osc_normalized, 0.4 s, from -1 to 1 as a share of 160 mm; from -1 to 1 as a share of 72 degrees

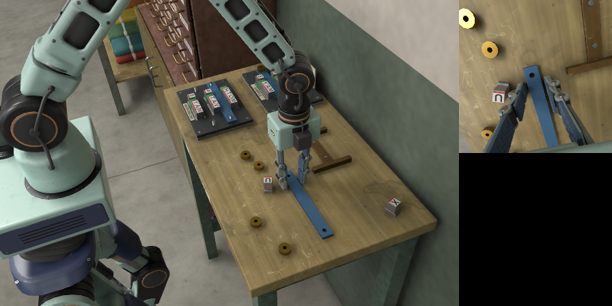R 494 -71 882, -1 0 -100, 100 0 -1, 35. Base. Camera 182 -706 1622, 19 71 -68, 94 -34 -9

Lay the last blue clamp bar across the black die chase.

[0.000, 0.000, 0.000, 0.000, -0.001, 0.007, 0.76, 0.000, 0.000, 0.000]
